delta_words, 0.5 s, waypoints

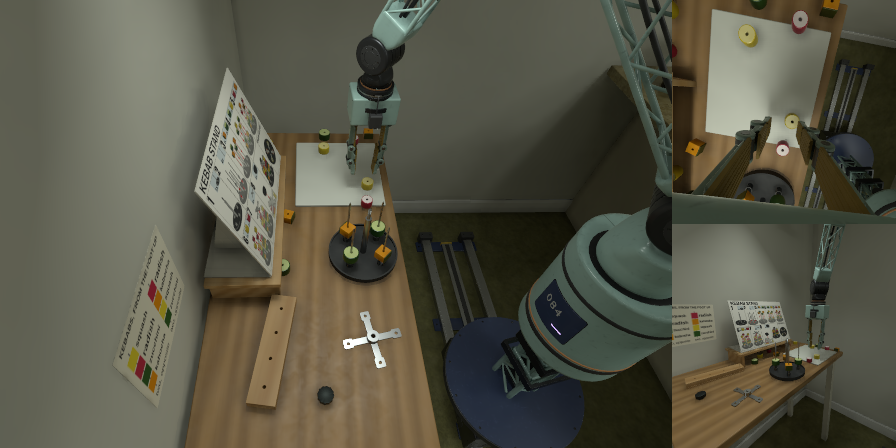R 120 772 873, -1 100 -1, 100 1 9, 51. Base. Camera 874, 4 77 64, 100 -5 0

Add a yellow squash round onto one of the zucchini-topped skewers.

R right 19 down 8 away 1 cw 3 tipright 1 B500500500
